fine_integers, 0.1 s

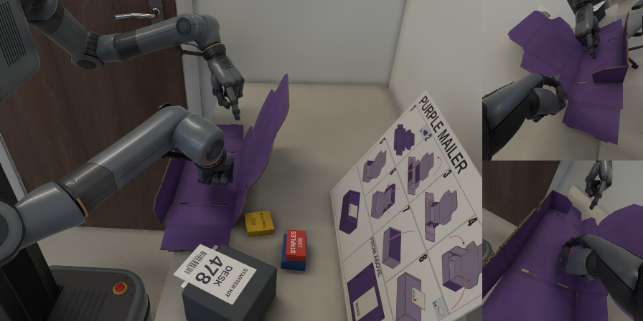R 513 -1 797, -2 -8 -100, 16 98 -8, 0, tips 35 77 95, 30 110 121, 6 41 65, -13 38 59. L 512 294 853, 2 -5 -100, -70 72 -6, 0, tips 35 -77 95, 29 -110 121, 6 -40 64, -13 -37 59. Base. Camera 647 -687 1394, -8 80 -59, 100 8 -2
51289,-79,79726,-2556,-31147,1232,0,3491,7741,9482,2951,10985,12058,560,4063,6465,-1304,3778,5913,51218,29432,85324,-11806,29068,-933,0,3546,-7713,9452,2948,-10961,12082,560,-3975,6423,-1300,-3737,5935,0,0,0

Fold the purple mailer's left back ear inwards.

50987,-417,78289,-2477,-31014,2201,0,3485,7750,9471,2848,10267,12315,560,4065,6456,-1283,3783,5904,54455,29302,85410,-14571,27858,-463,0,3543,-7664,9474,2956,-11025,12101,560,-3977,6413,-1301,-3756,5875,1,0,-2
